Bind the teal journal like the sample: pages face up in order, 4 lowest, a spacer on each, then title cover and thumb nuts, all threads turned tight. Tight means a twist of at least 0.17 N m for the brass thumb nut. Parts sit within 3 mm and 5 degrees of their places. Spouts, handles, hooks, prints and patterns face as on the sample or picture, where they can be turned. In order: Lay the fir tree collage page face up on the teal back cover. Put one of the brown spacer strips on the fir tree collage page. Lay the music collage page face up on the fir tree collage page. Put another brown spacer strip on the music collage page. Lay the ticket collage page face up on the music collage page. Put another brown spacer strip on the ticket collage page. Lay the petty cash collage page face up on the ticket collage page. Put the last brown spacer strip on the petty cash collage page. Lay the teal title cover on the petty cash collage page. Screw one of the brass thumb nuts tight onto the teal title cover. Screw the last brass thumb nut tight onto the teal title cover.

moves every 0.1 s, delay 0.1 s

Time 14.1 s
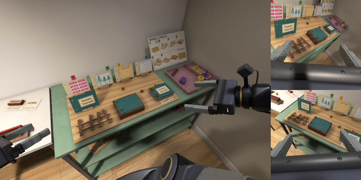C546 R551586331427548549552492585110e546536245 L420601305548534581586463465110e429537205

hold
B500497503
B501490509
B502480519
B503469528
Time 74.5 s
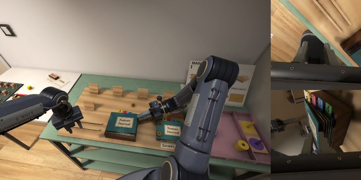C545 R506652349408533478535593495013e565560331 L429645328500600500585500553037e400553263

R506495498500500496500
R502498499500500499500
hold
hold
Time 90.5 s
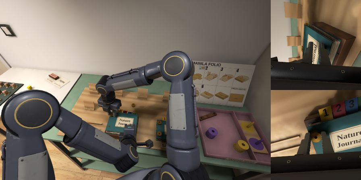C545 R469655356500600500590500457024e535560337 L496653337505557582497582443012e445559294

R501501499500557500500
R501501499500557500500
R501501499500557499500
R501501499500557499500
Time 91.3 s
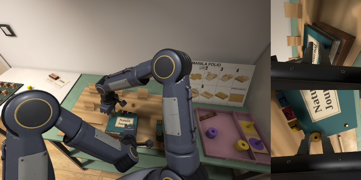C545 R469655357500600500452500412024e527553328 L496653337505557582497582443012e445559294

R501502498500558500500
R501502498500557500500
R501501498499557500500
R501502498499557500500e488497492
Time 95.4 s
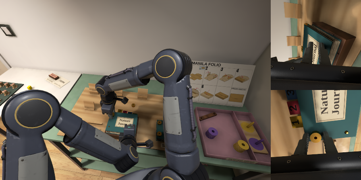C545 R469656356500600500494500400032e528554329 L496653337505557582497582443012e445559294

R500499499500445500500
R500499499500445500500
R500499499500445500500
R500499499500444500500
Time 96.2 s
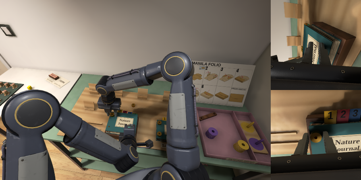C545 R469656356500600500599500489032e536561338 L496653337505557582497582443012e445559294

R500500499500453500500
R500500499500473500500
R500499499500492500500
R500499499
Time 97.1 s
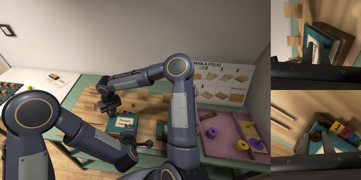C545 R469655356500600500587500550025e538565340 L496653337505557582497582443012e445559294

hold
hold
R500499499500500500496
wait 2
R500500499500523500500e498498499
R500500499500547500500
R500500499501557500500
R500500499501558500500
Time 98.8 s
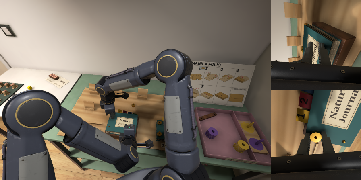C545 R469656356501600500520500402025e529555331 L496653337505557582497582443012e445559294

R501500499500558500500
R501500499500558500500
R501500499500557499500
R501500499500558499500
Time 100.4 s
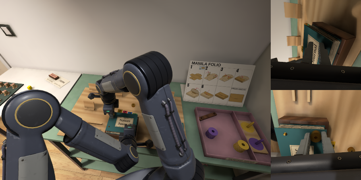C545 R469656356500600500511500599025e507547310 L496653337505557582497582443012e445559295

R500500499500535499508
R500500499500513500500
hold
hold
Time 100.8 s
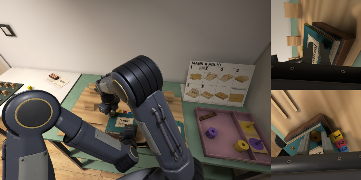C545 R469656356500600500558500581026e502547306 L496653337505557582497582443012e445559295

hold
hold
hold
R500499500500477500500
R500499500500454500500
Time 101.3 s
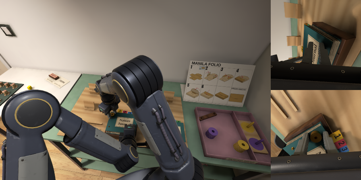C545 R469656356500600500555500583033e502547306 L496653337505557582497582443012e445559294

R501499500500445500500
R501499499500443500500e519500516
R500499499500445500500
R500500499500444500500
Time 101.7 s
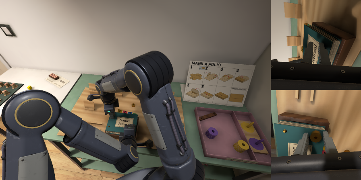C545 R469656356500600500479500598033e509547312 L496653337505557582497582443012e445559294

R500499499500444500500
R501499499499444500500
R500500499499443500500
R500500500500444500500
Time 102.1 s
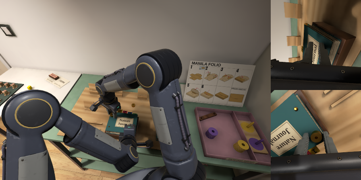C545 R469656356500600500414501551033e515548317 L496653337505557582497582443012e445559294

R500499499500445500500
R500499499500443500500
R500499499500443500500
R500499499500443500500
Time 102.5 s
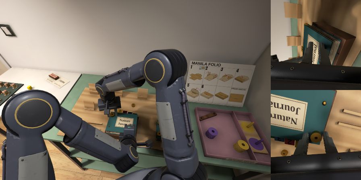C545 R469656356500600500402500483033e521549322 L496653337505557582497582443012e445559294

R500500499500443500500
R500500499500445500500
R500500499500444500500e512510514
R500499499500443500500
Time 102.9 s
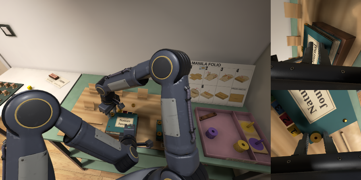C545 R469656356500600500454500411033e526552327 L496653337505557582497582443012e445559294

R500499499500444499500
R500499499500444500500
R500500499499444500500
R500500499500444500500
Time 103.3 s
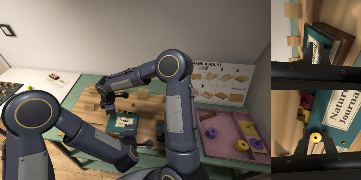C545 R469655356500600500535500406033e530555332 L496653337505557582497582443012e445559294

R500500499500444500500
R500499500500443500500
R500499500500444500500
R500499499500444500500
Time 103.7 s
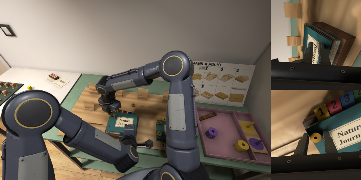C545 R469655356500600500592500461033e534559336 L496653337505557582497582443012e445559294

R500500499500443500500
R500500499500448500500e508513511
R500500499500466500500
R500499499500487500500
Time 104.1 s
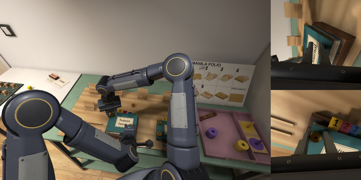C545 R469656356500600500594500535033e538564340 L496653337505557582497582443012e445559294

hold
R500499499500500500479
hold
hold
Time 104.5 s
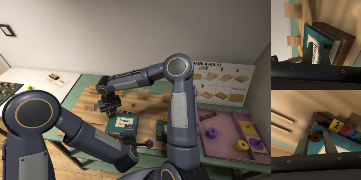C545 R469656356500600500592500540033e538565341 L496653337505557582497582443012e445559294

R500500499
hold
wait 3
R500500499500521500500
R500500499500543500500
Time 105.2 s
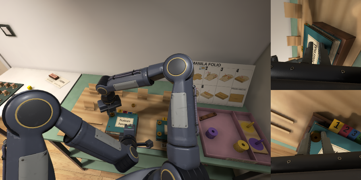C545 R469656356500600500592500540023e538565341 L496653337505557582497582443012e445559294

R500500499501552500500
R500500499501553500500
R500500499500552500500
R500500499500553500500
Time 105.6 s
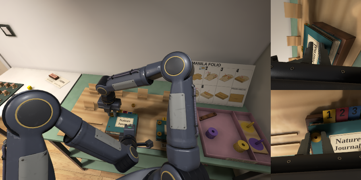C545 R469656356500600500599500483023e535561337 L496653337505557582497582443012e445559294

R500500499500553500500
R500500499500553500500
R500500499500553500500e492494492
R500500499500553500500
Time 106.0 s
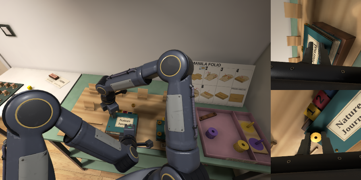C545 R469656356500600500551500414023e532557333 L496653337505557582497582443012e445559295

R500500499500553500500
R500500499500553500500
R500500499500553499500
R500500499500553499500
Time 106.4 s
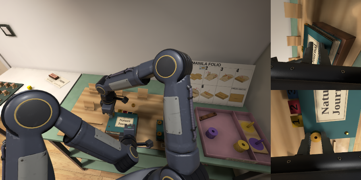C545 R469655356500600500487500401023e528553329 L496653337505557582497582443012e445559294

R500500499501553500500
R500500499501552500500
R500500499500553500500
R500500499500553500500
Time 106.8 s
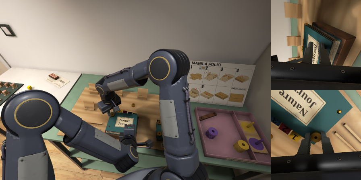C545 R469655356500600500416500446023e523550324 L496653337505557582497582443012e445559294

R500500499500552499500e490496492
R500500499500552499500
R500500499500543500500
R500500499501534500500
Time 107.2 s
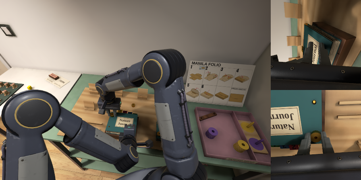C545 R469656356500600500402500518023e519549321 L496653337505557582497582443012e445559294

R500500499500529499500
R500500499500528500500
R500500499500528500500
R500500499500527500500
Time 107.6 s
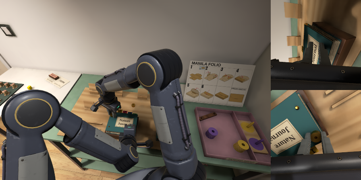C545 R469656356500600500420500560023e516548318 L496653337505557582497582443012e445559294

R500500499500527500500
R500500499500527500500
R500500499500527500500
R500500499500528500500
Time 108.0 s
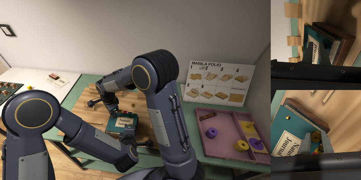C545 R469656356500600500449500586023e513547315 L496653337505557582497582443012e445559294

R500500499500527500500
R500500499500528500500
R500500499500527500500
R500500499500528499500
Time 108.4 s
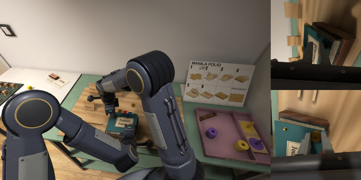C545 R469656356500600500482500598023e509547312 L496653337505557582497582443012e445559294

R500500499500528499500
R500500499501527500500
R500500499501527500500
R500500499500527500500e493501495
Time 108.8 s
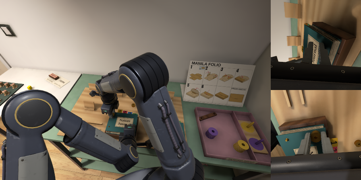C545 R469656356501600500522500598023e506547309 L496653337505557582497582443012e445559294

R500500499500528500500
R500500499500526500500e486502489
R500500499500517500500
hold
